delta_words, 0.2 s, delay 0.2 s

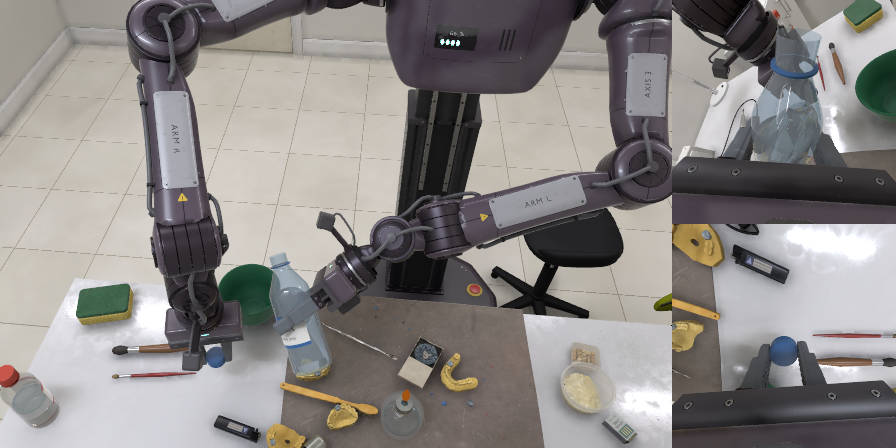R -202 826 444, 0 100 1, -99 0 -14, 30. L -79 734 455, -80 47 -38, 3 66 75, 57. Camera 913, 0 75 66, 100 0 0

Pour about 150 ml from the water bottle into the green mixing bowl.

R left 5 down 54 away 28 cw 11 close 7 L up 1 tipaway 0 close 5
